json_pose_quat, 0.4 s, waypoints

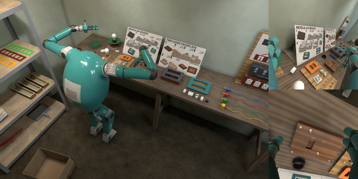R 423 -297 915, 0 8 -100, -47 88 7, 117, tips 0 -68 146, 12 65 147, -12 67 147. L 488 264 1164, 64 -76 -7, -70 -62 35, 126, tips 0 75 145, 12 -74 147, -12 -74 147. Base. Camera -862 -991 2171, 58 35 -73, 51 -86 0
{"right": {"position": [0.423, -0.297, 0.915], "rotation": [0.010, -0.240, 0.970, 0.038], "gripper": 0.117, "thumb": [0.000, -0.068, 0.146], "index": [0.012, 0.065, 0.147], "middle": [-0.012, 0.067, 0.147]}, "left": {"position": [0.488, 0.264, 1.164], "rotation": [0.393, 0.709, -0.184, 0.556], "gripper": 0.126, "thumb": [0.000, 0.075, 0.145], "index": [0.012, -0.074, 0.147], "middle": [-0.012, -0.074, 0.147]}, "base": [0.000, 0.000, 0.000]}

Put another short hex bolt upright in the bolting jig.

{"right": {"position": [0.423, -0.299, 0.899], "gripper": 0.090, "thumb": [0.000, -0.056, 0.145], "index": [0.012, 0.048, 0.147], "middle": [-0.012, 0.049, 0.147]}, "left": {"position": [0.511, 0.238, 1.163], "rotation": [0.391, 0.710, -0.187, 0.555], "thumb": [0.000, 0.075, 0.146]}, "base": [-0.001, 0.000, 0.000]}
